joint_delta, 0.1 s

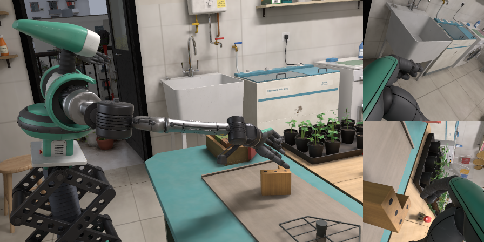R joints 111 85 -113 71 145 -32 -124, 600 -601 897, 66 -39 -64, 51 86 0, 75, tips 15 2 125, 24 92 126, 6 92 125, -10 40 66, -22 39 60. L joints 5 50 84 131 78 -102 79, 323 485 1175, 76 -47 -45, -50 -87 7, 96, tips 15 12 123, 21 -106 124, 4 -106 125, -13 -107 122, -28 -104 102. Torso joints 187. Base. Camera -53 -1352 1324, 38 88 -28, 90 -42 -8

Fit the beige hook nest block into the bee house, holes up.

R480494501493530508472501t500500499i500501499m500500500l500500500 L500500500500500500500500 B500500500
